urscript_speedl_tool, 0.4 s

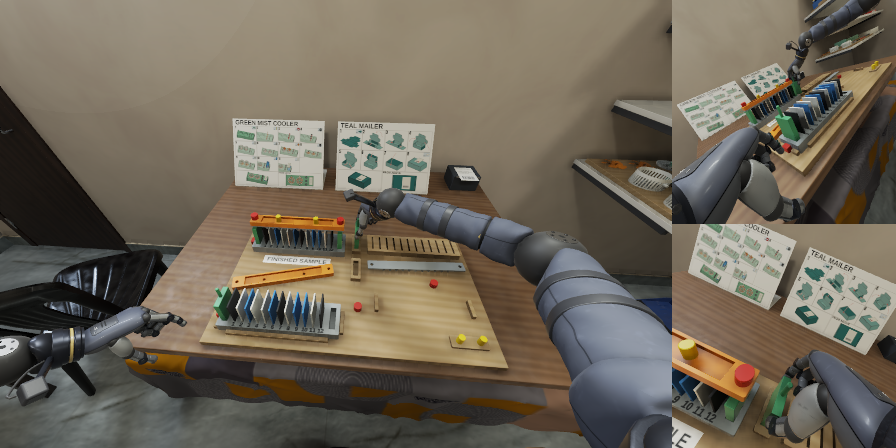R 72 537 591, -29 96 2, 8 0 100, 33, tips 16 13 124, 16 77 125, 6 44 71, -10 40 63, -21 39 56. L -378 555 239, 42 90 10, -52 32 -79, 47, tips 15 -4 124, 15 -88 126, 6 -43 74, -10 -40 66, -22 -39 59. Base. Head -10 41. Camera 1437, 0 66 75, 100 0 0

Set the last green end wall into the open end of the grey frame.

speedl(in_tool([0.026, -0.046, -0.056, 0.00, 0.00, 0.00]), a=5) # right
rq_move(208) # right
set_thumb([0.000, 0.004, 0.000]) # right
set_index([0.000, -0.003, 0.000]) # right
set_middle([0.000, 0.000, -0.007]) # right
set_ring([0.000, 0.000, -0.007]) # right
set_little([0.000, -0.001, -0.003]) # right
speedl(in_tool([0.000, 0.000, 0.000, 0.00, 0.00, 0.00]), a=5) # left
rq_move(131) # left
set_thumb([0.000, 0.000, 0.000]) # left
set_index([0.000, 0.000, 0.000]) # left
set_middle([0.000, 0.000, 0.000]) # left
set_ring([0.000, 0.000, 0.000]) # left
set_little([0.000, 0.000, 0.000]) # left
set_base([0.000, 0.000, 0.000])
set_head([0.00, 0.00])
